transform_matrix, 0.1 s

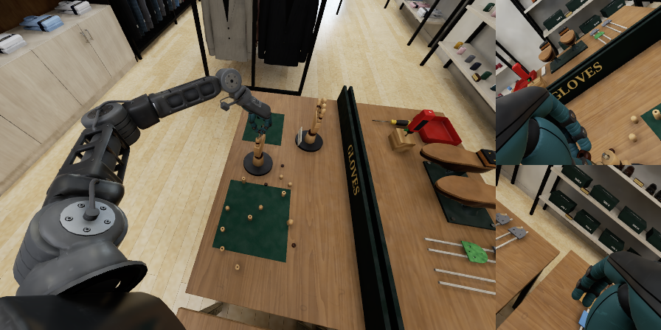R 422 -458 1123, 0 1 -100, 76 -65 0, 56, tips 15 11 124, 24 82 125, 6 82 125, -10 41 66. L 554 445 996, 5 -3 -100, -70 71 -5, 6, tips 15 -35 125, 24 -56 125, 7 -56 125, -10 -43 56. Base. Head 53 56. Camera 203 57 1521, 34 45 -83, 80 -60 0
right matrix: 0.651 0.759 0.003 0.422 0.759 -0.651 0.011 -0.458 0.011 -0.005 -1.000 1.123; gripper: 0.056; thumb: 0.015 0.011 0.124; index: 0.024 0.082 0.125; middle: 0.006 0.082 0.125; ring: -0.010 0.041 0.066
left matrix: -0.713 -0.699 0.046 0.554 -0.701 0.713 -0.028 0.445 -0.013 -0.052 -0.999 0.996; gripper: 0.006; thumb: 0.015 -0.035 0.125; index: 0.024 -0.056 0.125; middle: 0.007 -0.056 0.125; ring: -0.010 -0.043 0.056
base: 0.000 0.000 0.000
head: 0.926 0.979

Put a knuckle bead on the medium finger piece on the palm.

left matrix: -0.714 -0.699 0.046 0.554 -0.700 0.713 -0.028 0.445 -0.013 -0.053 -0.999 0.986; gripper: 0.000; thumb: 0.017 -0.049 0.120; index: 0.022 -0.049 0.122; middle: 0.006 -0.048 0.121
